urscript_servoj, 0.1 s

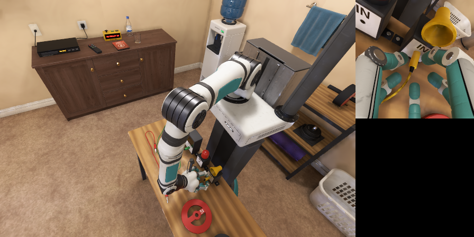R joints -24 78 99 22 57 -71, 233 165 68, -82 -1 -58, 17 95 -25, 42, tips 0 -29 147, 28 -9 146, 17 23 146, -17 23 147, -28 -9 147. Torso joints 845. Base. Camera 555 425 931, -32 -60 -73, -91 41 6
servoj([-0.4142, 1.3664, 1.7274, 0.3912, 0.9990, -1.2379])
rq_move(187)
set_thumb([0.000, -0.029, 0.147])
set_index([0.028, -0.009, 0.146])
set_middle([0.017, 0.023, 0.146])
set_ring([-0.017, 0.023, 0.147])
set_little([-0.028, -0.009, 0.147])
set_torso([0.845])
set_base([0.000, 0.000, 0.0000])

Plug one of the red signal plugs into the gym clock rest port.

servoj([-0.3131, 1.3339, 1.7781, 0.4273, 0.9733, -1.2454])
set_thumb([0.000, -0.028, 0.147])
set_middle([0.016, 0.023, 0.147])
set_ring([-0.018, 0.024, 0.147])
set_little([-0.029, -0.009, 0.147])
set_base([0.000, 0.000, 0.0001])
